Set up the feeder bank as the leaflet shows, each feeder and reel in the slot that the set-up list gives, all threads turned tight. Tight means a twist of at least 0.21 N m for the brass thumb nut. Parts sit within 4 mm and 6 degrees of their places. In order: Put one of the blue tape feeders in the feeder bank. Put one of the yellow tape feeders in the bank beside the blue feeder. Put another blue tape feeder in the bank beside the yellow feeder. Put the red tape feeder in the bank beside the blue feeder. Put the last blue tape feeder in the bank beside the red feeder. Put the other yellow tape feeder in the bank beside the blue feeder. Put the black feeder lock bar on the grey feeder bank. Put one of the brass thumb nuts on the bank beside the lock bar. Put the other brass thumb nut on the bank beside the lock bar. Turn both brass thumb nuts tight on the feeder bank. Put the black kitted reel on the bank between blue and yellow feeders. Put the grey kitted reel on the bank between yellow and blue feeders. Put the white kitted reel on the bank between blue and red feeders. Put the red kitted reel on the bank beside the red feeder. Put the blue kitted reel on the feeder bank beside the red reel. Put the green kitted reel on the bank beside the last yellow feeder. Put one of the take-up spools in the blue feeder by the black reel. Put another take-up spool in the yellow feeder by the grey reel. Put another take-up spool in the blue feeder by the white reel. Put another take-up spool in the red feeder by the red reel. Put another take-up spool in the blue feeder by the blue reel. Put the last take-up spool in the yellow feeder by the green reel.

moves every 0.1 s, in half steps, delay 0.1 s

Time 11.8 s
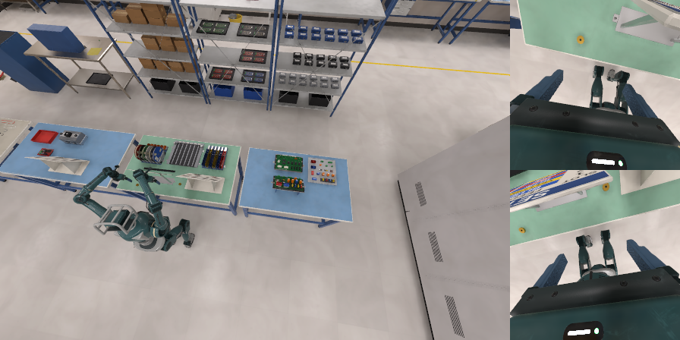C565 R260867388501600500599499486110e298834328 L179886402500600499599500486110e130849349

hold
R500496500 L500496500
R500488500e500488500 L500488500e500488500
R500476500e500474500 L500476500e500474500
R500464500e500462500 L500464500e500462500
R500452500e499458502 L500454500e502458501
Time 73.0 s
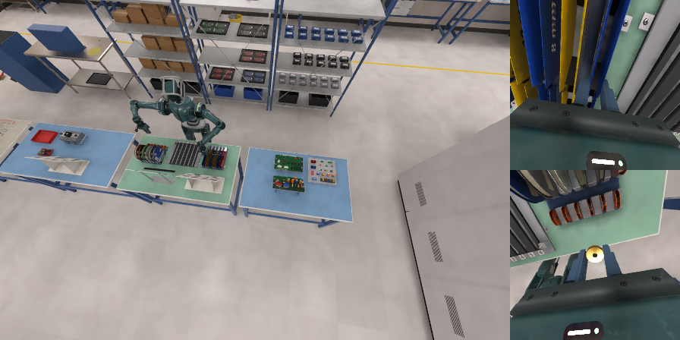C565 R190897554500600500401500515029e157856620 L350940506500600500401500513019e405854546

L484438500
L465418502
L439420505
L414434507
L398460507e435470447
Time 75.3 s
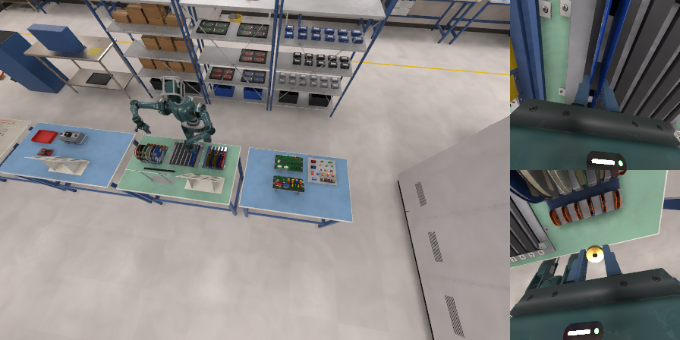C565 R190897554500600500401500515029e157856620 L315938507500600499401501513019e380852528

R500500500
L501504498
hold
L500498500500500500500
hold
hold
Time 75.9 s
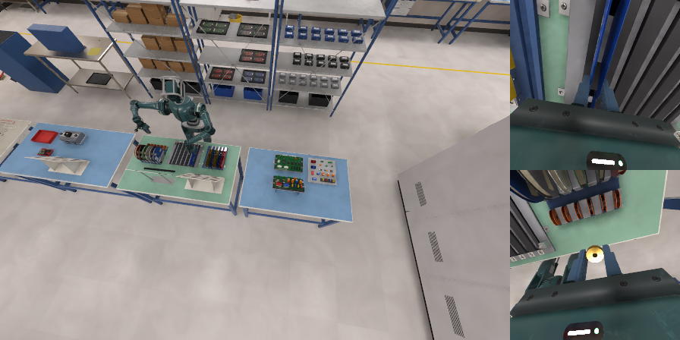C565 R190897554500600500401500515029e157856620 L315938507500600500401500513019e380852528

hold
L500496500
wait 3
L500496500500500500510
L500500500
hold
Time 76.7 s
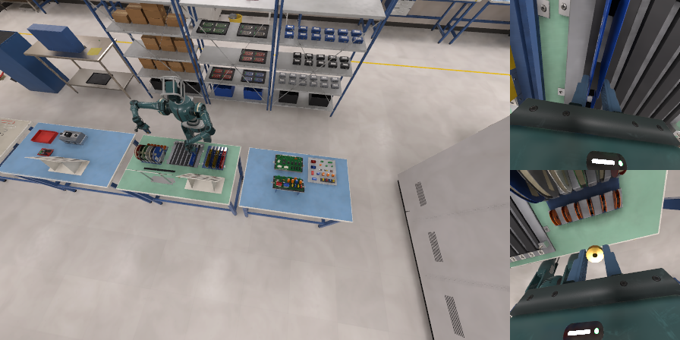C565 R190897554500600500401500515029e157856620 L315938507500600500401500514029e380852528

hold
hold
L502486501
L506464499
L523450498497500500503
L544450497
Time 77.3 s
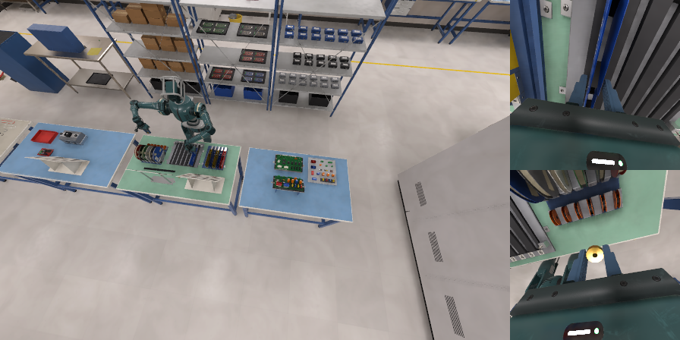C565 R190897554500600500401500515029e157856620 L315933507500600500401500513029e383850529

L569462495500500500500
L593482494e573496550
L607498492e578502559
L613504492e573508562
L610504492e566512565
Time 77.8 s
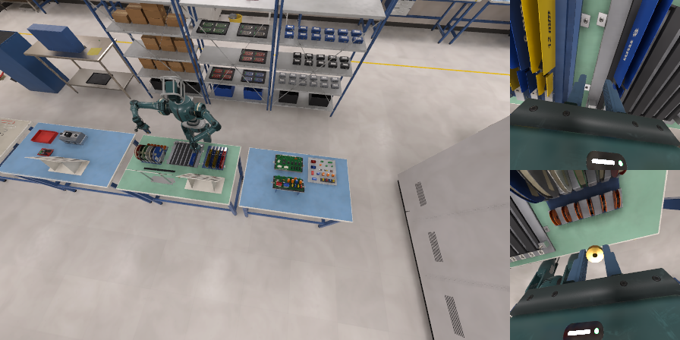C565 R190897554500600500401500515029e157856620 L337927506500600499401500513032e401849543

L606504491e559512564
L589504493
L563502495
L535502498
hold
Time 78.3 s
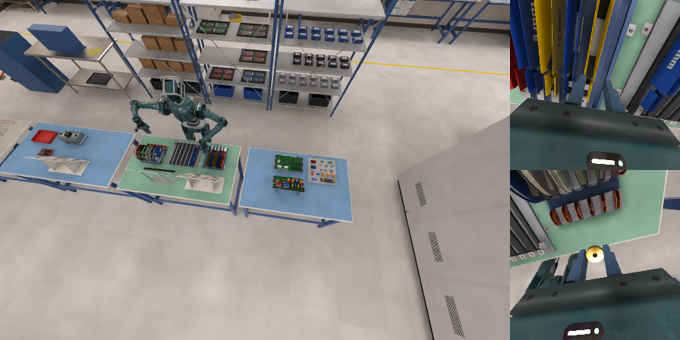C565 R190897554500600500401500515029e157857620 L359928504500600499401500514032e411852555

hold
hold
L500500500
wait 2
L500520500502500501500
L500540500
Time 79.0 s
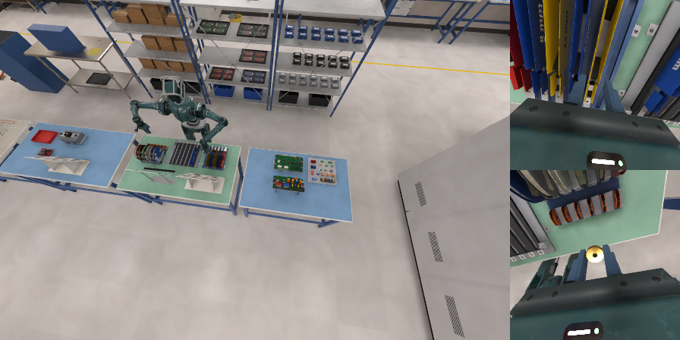C565 R190897554500600500401500515029e157857620 L360928504500600499401500513032e411852554

L500552500
L498548499
L500536500
L500522500
L500510500
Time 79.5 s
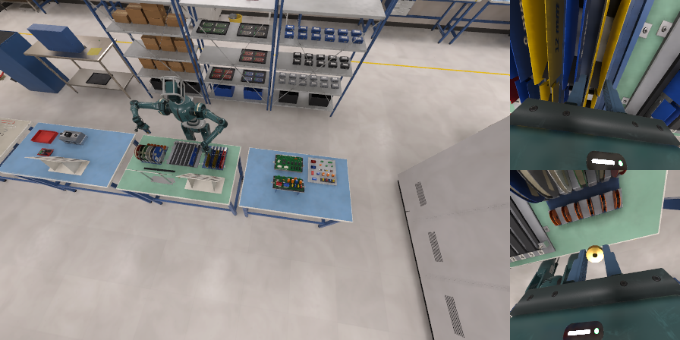C565 R190897554500600500401500515029e157857620 L360939504500600500401500514032e410855552

hold
hold
L500500500500500500468
hold
hold
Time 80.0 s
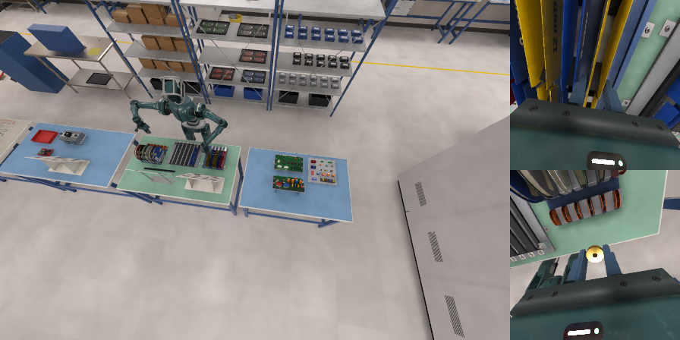C565 R190897554500600500401500515029e157857620 L360940504500600500401500514023e410855552

hold
L500496500
L499478502
L494456501
L479434501e499474502
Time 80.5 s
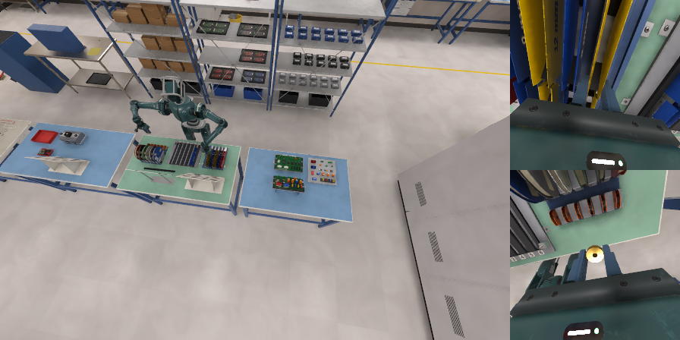C565 R190897554500600500401500515029e157857620 L360936504500600500401500514023e410855553

L459424505
L432432507
L413448509
L400458508
L399462510e442468447
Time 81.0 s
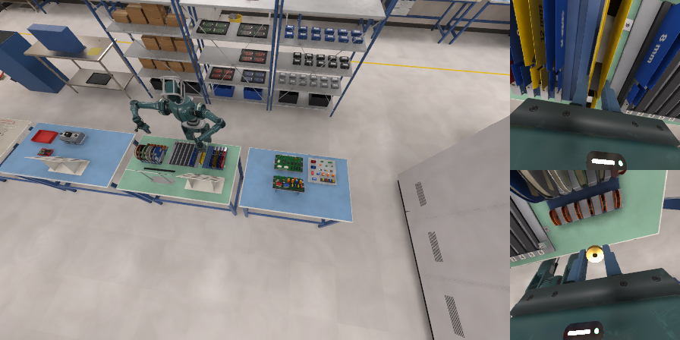C565 R190897554500600500401500515029e157856620 L342922506500600500401500513023e403848545

L399464510e432468447
L397466509e428472449
L396474510e421476451
L396488510
L410512509
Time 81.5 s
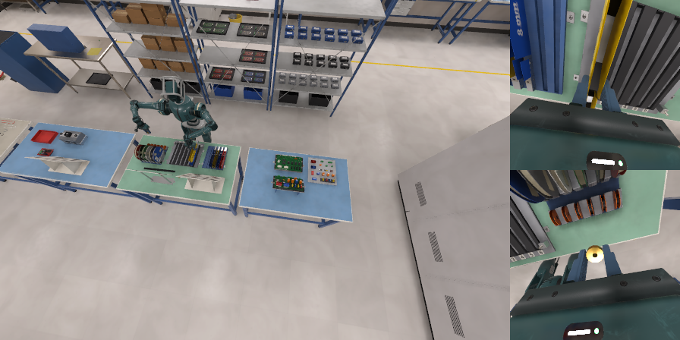C565 R190897554500600500401500515029e157856620 L315915508500600500401500513023e383841532

L427536507
L451562503
L469574503
L486564501e473532486
L493544502e484520492
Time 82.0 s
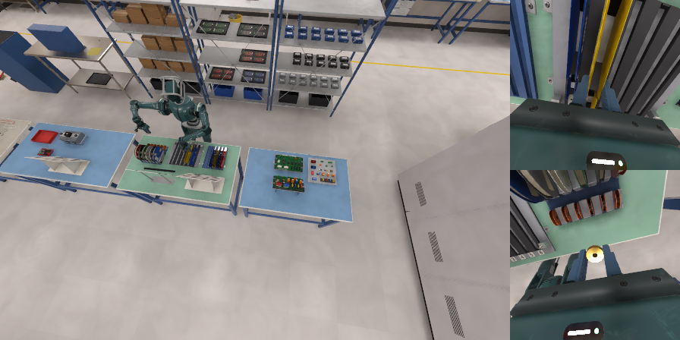C565 R190897554500600500401500515029e157856620 L303930509500600500401500513023e371848525

L497518500e493508496
Le496502499
hold
hold
L500496500
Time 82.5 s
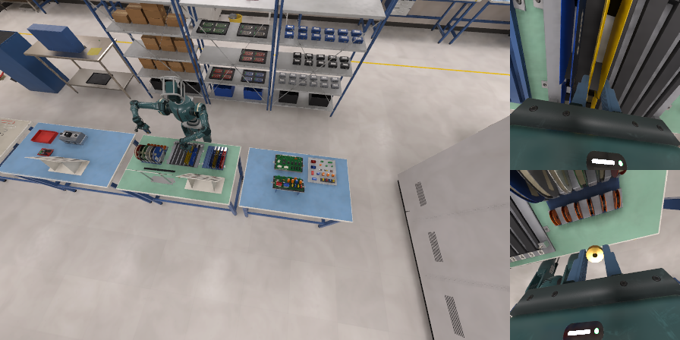C565 R190897554500600500401500515029e157857620 L302933509500600500401500513023e370850524

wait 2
L501510498
L501520498498500499500
L501526498
L498520499
L500510500
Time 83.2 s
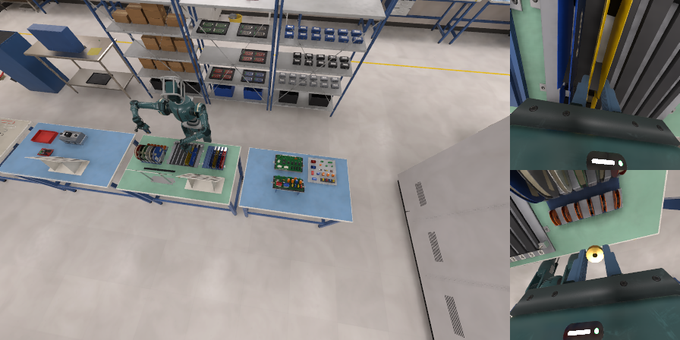C565 R190897554500600500401500515029e157857620 L302938509500600499401501514023e369852524

hold
hold
hold
L500496500500500500500
hold
hold
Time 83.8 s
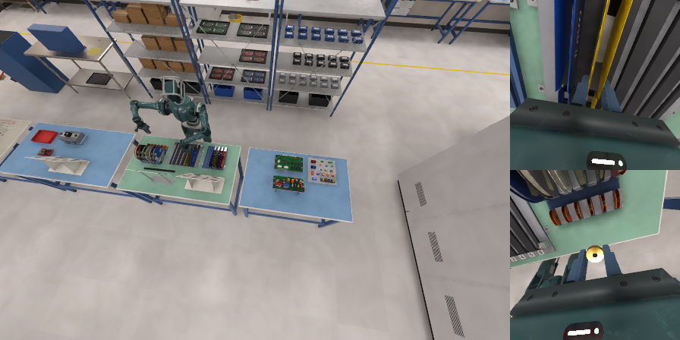C565 R190897554500600500401500515029e157857620 L302938509501600500401501514023e369853524

hold
L500500500500500500510
L500500500500500500509
hold
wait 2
L503482500497500500500
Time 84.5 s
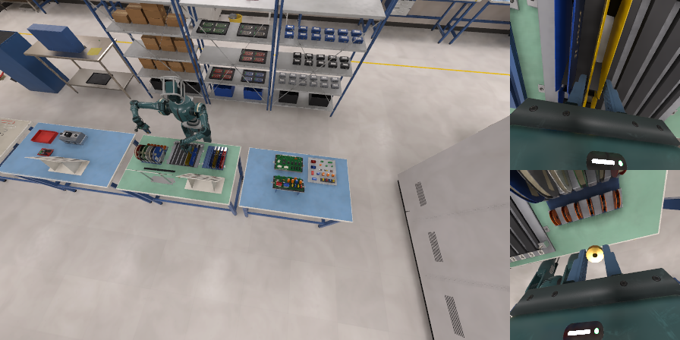C565 R190897554500600500401500515029e157857620 L302938509501600500401501514032e369853524

L507460501497500500497
L525446498
L547448497
L574464491
L596484491e582490542
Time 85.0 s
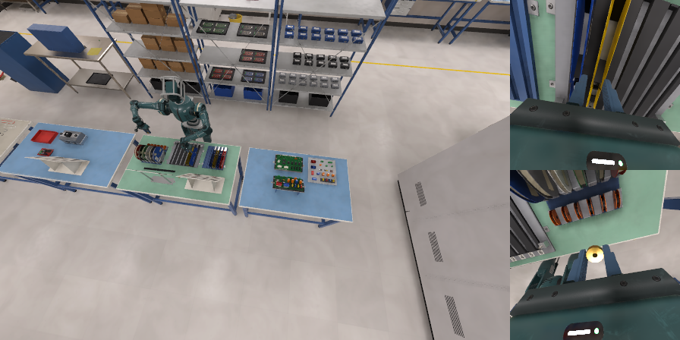C565 R190897554500600500401500515029e157857620 L309928508500600498401500514029e379847528

L609500491e584498549
L611502491e581504553
L613504489501500498500e581512559
L613502489e573510562
L613504489
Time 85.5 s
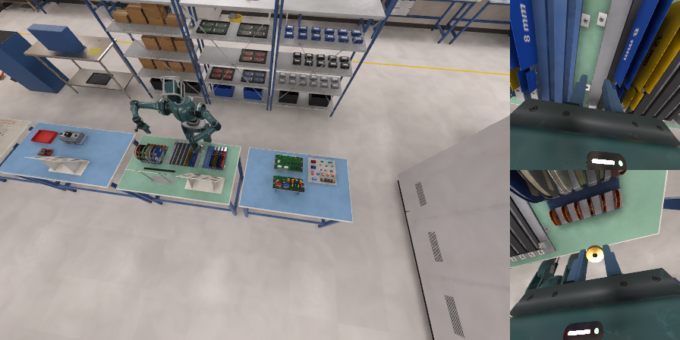C565 R190897554500600500401500515029e157857620 L337927506500600499401500514029e401848543

L611502491
L610502489
L604504490
L582502492501500498500
L555500493e518504528
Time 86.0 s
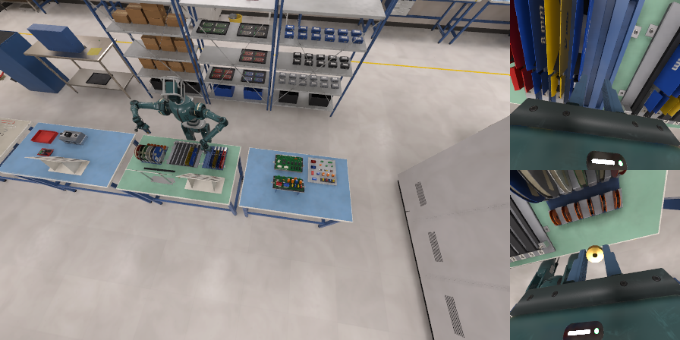C565 R190897554500600500401500515029e157857620 L365928503500600499401500514029e414853558

L528500497e505496509
L511500499500500500500
hold
hold
hold
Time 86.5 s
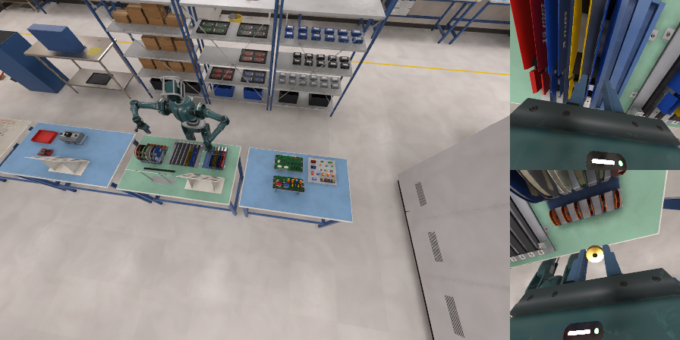C565 R190897554500600500401500515029e157856620 L371928503500600500401500514029e415853560

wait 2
L497522500
L497542500500498500500
L497552500
L500548500
L500538500
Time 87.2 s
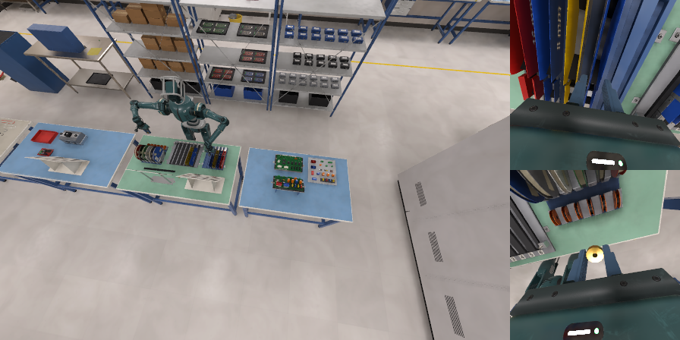C565 R190897554500600500401500515029e157856620 L370937503500600500401500513029e414855557

L500524500e500516497
hold
hold
hold
L500500500500500500471
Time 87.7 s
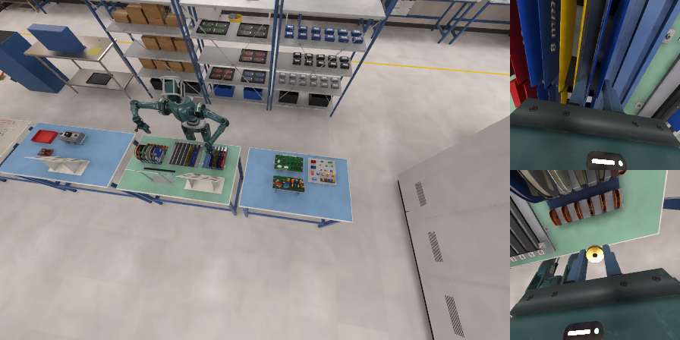C565 R190897554500600500401500515029e157857620 L370940503500600500401500513029e414857557

hold
hold
hold
L500496500
L497478500
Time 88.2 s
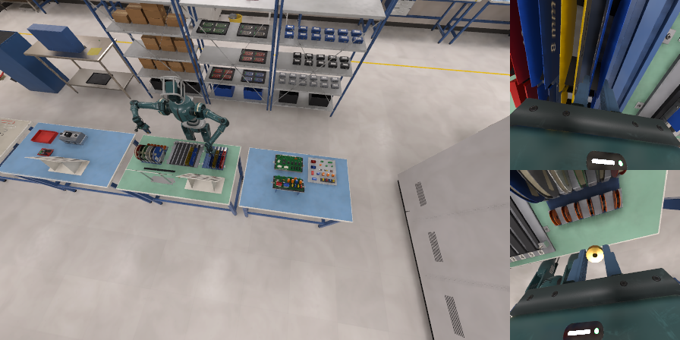C565 R190897554500600500401500515029e157857620 L370940503500600500401500513019e414857557

L494456501
L479436501
L459430505
L432438507
L411454507
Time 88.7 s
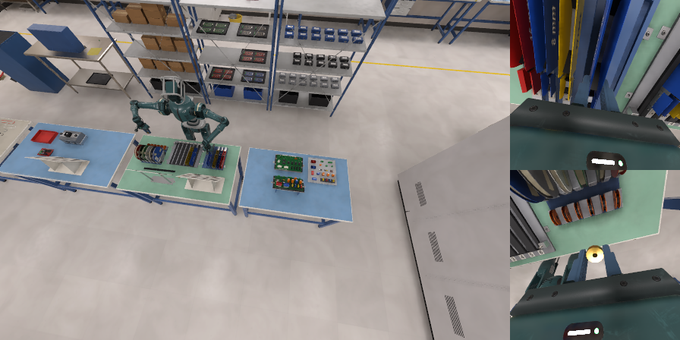C565 R190897554500600500401500515029e157856620 L362927504500600500401500513019e413854556

L399464510e458472447
L397468511e450470444
L396468513e445470444
L395468512
L396470510
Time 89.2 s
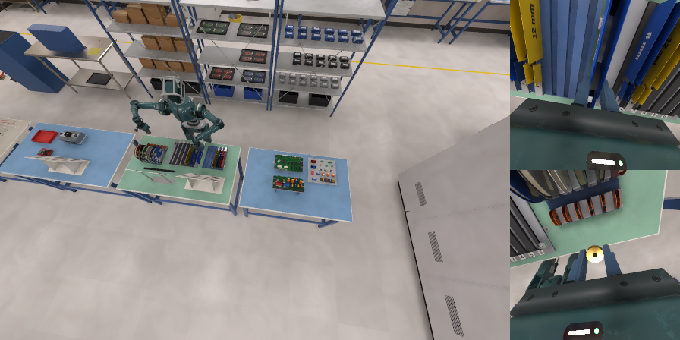C565 R190897554500600500401500515029e157857620 L336919506500600500401500513019e399847542

L395474512
L395482512
L395488512e416486451
L395494512e413486457
L397502511e410494462
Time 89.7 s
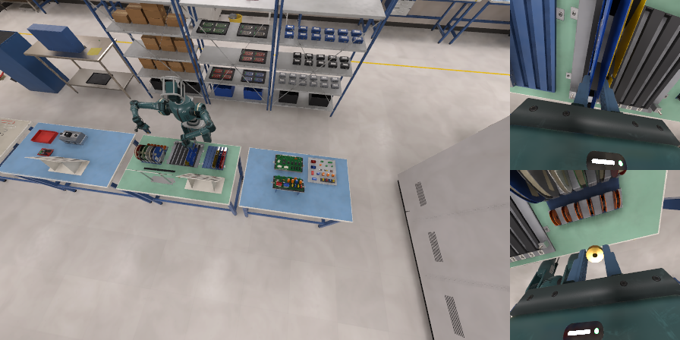C565 R190897554500600500401500515029e157856620 L308915509500600500401500513019e378843528

L411520510e417508468
L428540508e428520474
L451562506e446528481
L469572503
L483560499
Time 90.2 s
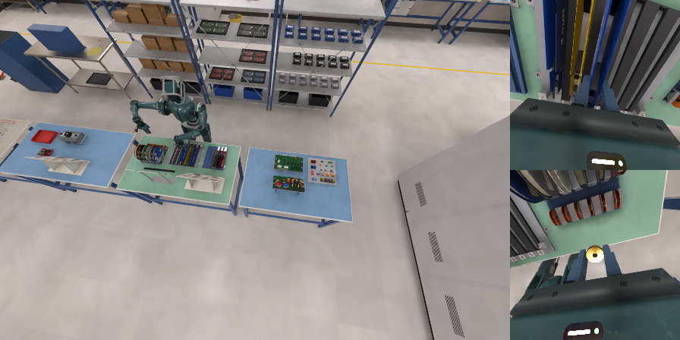C565 R190897554500600500401500515029e157857620 L291927511500600500401500513019e361849522

L490542500
L497518500
hold
hold
hold
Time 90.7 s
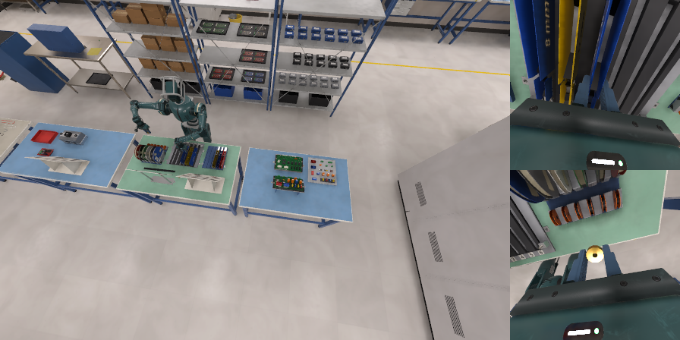C565 R190897554500600500401500515029e157857620 L290933511500600500401500513019e359852521

L500498500
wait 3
L500508500498502499500
L501520498
L501526498
L500520500
L499512502
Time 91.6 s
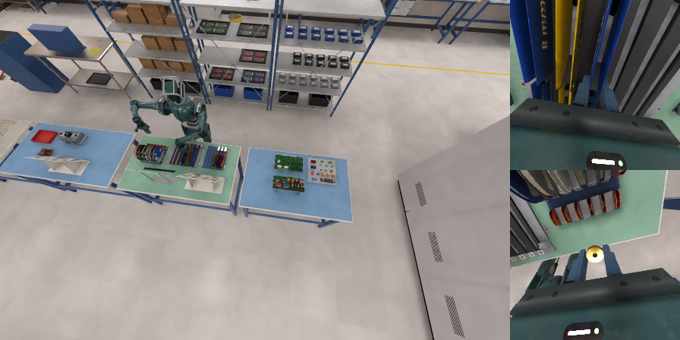C565 R190897554500600500401500515029e157857620 L290938511501600499401501514019e358855521

hold
hold
L500498500500500500500
hold
hold
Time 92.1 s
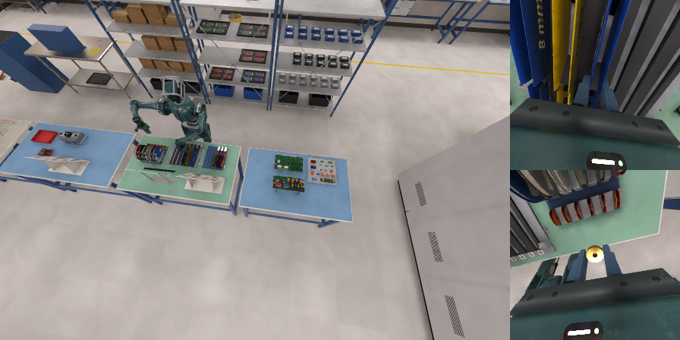C565 R190897554500600500401500515029e157857620 L290938511501600500401501514019e358855521

hold
L500496500
hold
hold
hold
L500500500500500500510
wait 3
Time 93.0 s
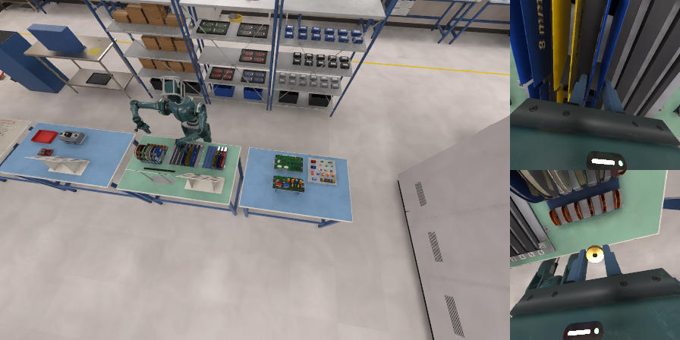C565 R190897554500600500401500515029e157857620 L290938511501600500401501514029e358855521

L502496501
L503476500497500500500
L510456498497500500505
L528446497
L552452493
L577470491
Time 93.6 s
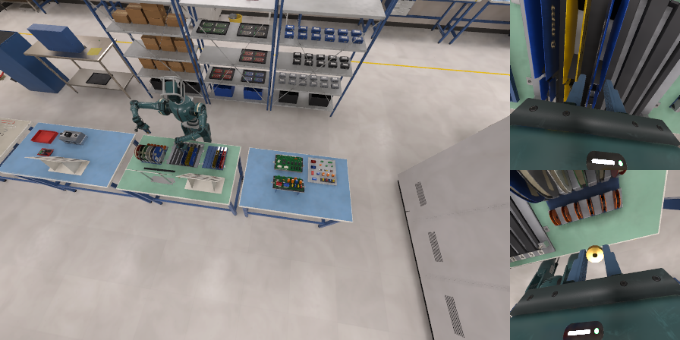C565 R190897554500600500401500515029e157857620 L294929510501600498401501514034e365850523

L596488491e587488530
L607498490e589492537
L608500488e591498544
L610502486e587506548
L611502488e586508555
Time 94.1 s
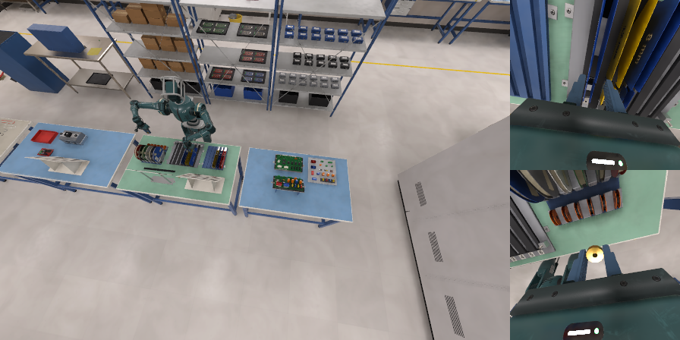C565 R190897554500600500401500515029e157857620 L319927508500600498401500514034e389849533

L611502488e577506558
L610502489
L610500486
L610502486
L610502486
